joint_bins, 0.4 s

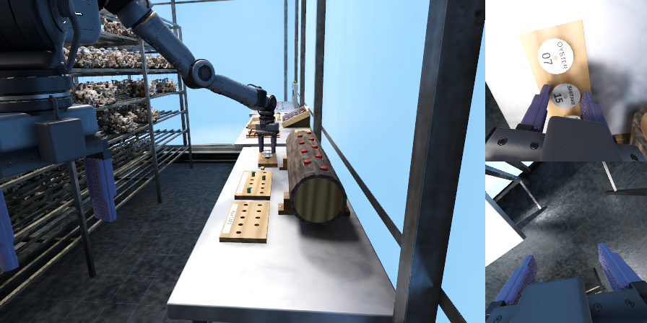R joints 90 41 -110 80 -71 3 130, 547 -304 232, 0 0 -100, 0 -100 0, 94. L joints 20 34 63 35 16 -73 10, 260 774 38, 0 0 -100, 100 7 0, 47. Torso joints 639. Base. Camera 860 -460 381, -49 83 -28, 86 50 -4

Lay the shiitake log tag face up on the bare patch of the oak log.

128 128 128 128 128 128 128 255 126 125 127 140 131 120 126 94 128 128 128 128
